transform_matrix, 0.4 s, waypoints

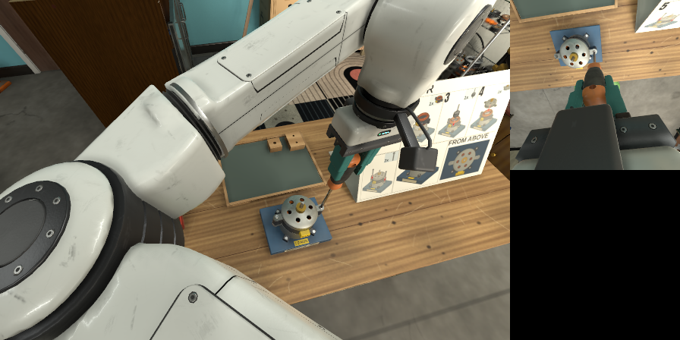R 695 -19 262, -3 0 -100, 10 -100 0, 31. Base. Head -12 56. Camera 512 181 577, 55 -11 -83, -20 -98 0
matrix: 0.995 0.100 -0.025 0.695 0.100 -0.995 -0.001 -0.019 -0.025 -0.002 -1.000 0.262; gripper: 0.031
base: 0.000 0.000 0.000
head: -0.204 0.973

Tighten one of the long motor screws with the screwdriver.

matrix: 0.863 -0.505 -0.023 0.696 -0.505 -0.863 0.014 -0.017 -0.027 -0.001 -1.000 0.257; gripper: 0.000
head: -0.203 0.973
